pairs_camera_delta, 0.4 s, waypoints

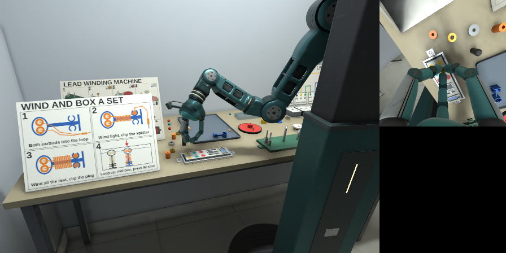R -7 47 858, -15 91 40, 63 -22 74, 8, tips 0 -11 152, 11 6 152, -12 7 153. Base. Camera 468, 1 -92 -40

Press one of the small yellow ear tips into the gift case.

position x=-2 y=+33 z=+4 rotation rx=+0.0 ry=+0.3 rz=-8.2 grip=-8 thumb thumb_x=+0 thumb_y=+2 thumb_z=-1 index index_x=-3 index_y=-1 index_z=-1 middle middle_x=+2 middle_y=-1 middle_z=-1 | base forward=+1 left=+0 turn_left=-0.1
